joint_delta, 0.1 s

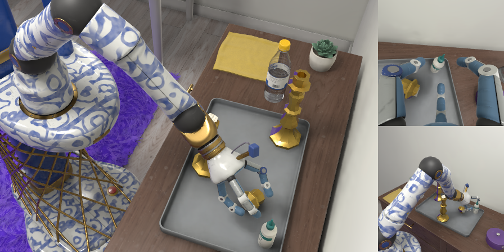R joints 1 38 20 110 41 -30 60, 707 107 930, 81 -1 -58, -10 -99 -13, 72, tips 0 -44 147, 38 22 146, -39 23 146. Torso joints 520. Base. Camera 939 -371 1835, -42 47 -77, 74 67 0

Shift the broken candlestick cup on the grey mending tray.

R392456399452833596312499t500500500i500500500m500500500 B500500500
